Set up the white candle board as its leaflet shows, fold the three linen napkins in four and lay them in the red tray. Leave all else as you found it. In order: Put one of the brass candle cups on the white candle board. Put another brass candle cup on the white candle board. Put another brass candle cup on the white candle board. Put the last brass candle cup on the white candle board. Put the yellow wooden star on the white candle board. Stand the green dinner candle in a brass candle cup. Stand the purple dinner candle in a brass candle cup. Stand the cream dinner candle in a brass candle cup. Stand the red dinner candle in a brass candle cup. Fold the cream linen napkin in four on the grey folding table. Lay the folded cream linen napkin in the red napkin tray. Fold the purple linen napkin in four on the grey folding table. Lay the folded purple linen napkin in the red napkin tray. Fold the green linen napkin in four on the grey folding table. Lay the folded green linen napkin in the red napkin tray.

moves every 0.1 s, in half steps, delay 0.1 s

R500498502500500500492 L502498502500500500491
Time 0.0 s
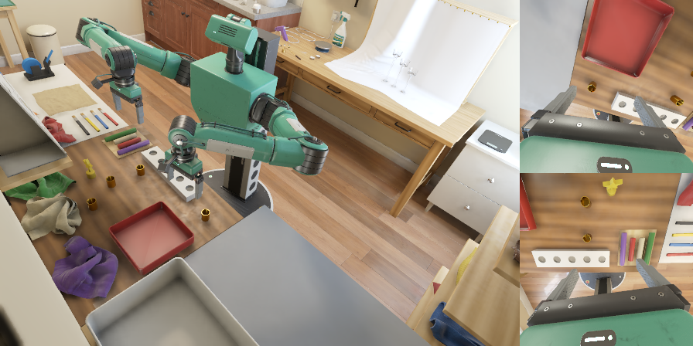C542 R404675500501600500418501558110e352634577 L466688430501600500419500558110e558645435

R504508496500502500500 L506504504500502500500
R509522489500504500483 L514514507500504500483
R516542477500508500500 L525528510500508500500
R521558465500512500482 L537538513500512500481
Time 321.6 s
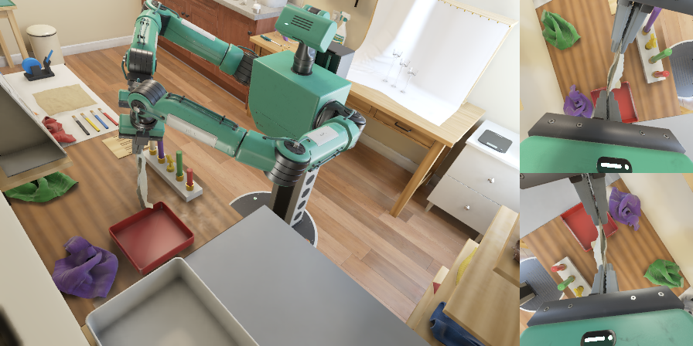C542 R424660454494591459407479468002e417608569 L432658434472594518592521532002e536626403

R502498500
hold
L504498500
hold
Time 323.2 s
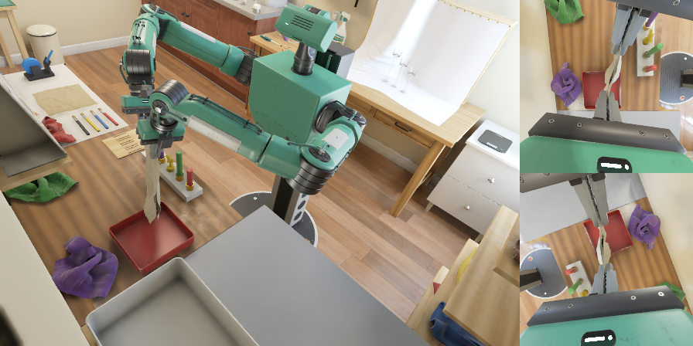C542 R436655442510592463417487446002e418607555 L448653425474595515583514554002e550622394

R532498468502482496500 L544498475502482496500
R528498472500484498500e509502459 L540498479502484496500
R526498478500486498500 L533498484502486496500
R519496485500490498500 L525498490502490496500
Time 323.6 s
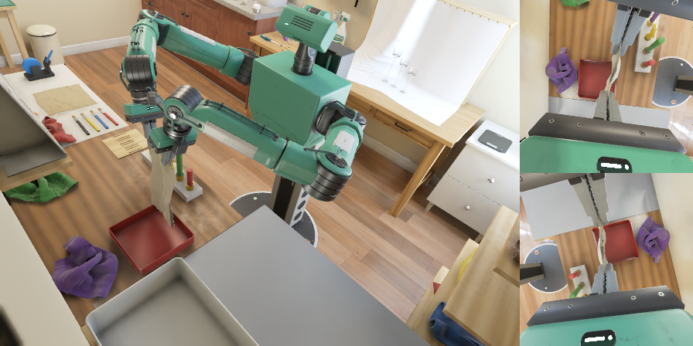C542 R442655434517593466424490435002e420609546 L457653419475596513575511565002e559622390

R511498491500494498500 L515498493500494498500
R506500496500496500500 L506498496
hold
hold
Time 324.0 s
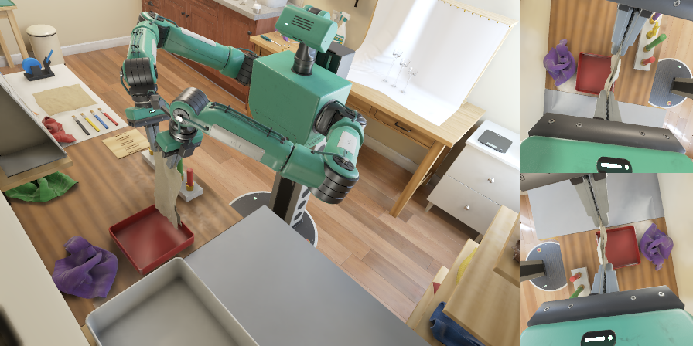C542 R445655432520592468428491431002e420609542 L460653417475596513572509569002e562622389

hold
hold
hold
hold
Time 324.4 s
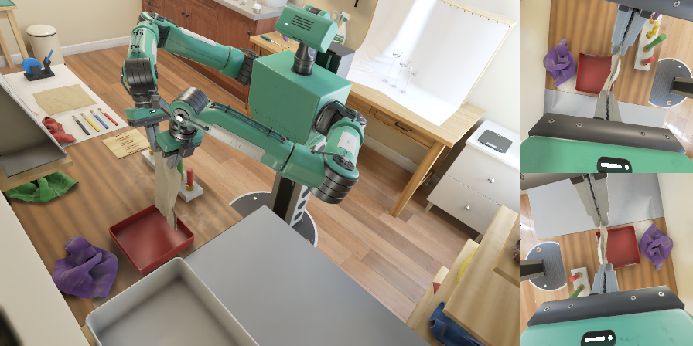C542 R445655432520592468428491431002e420609542 L460652417475596512572509569002e562622389

hold
hold
hold
hold
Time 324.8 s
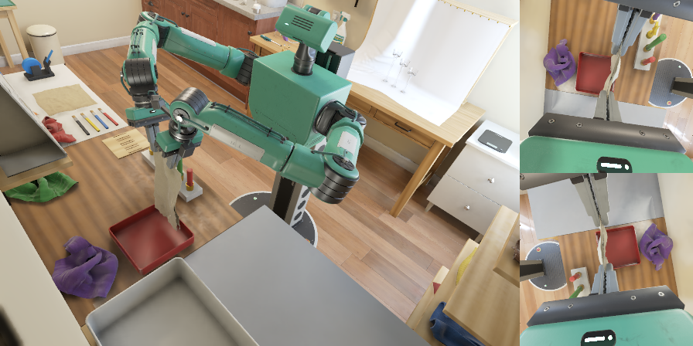C542 R445655432520592468428491431002e420609542 L460652417475596513572509569002e562622389

hold
hold
R504506500 L506508500
R508514499 L510518499
R514526495502500498500 L512526497502498498500
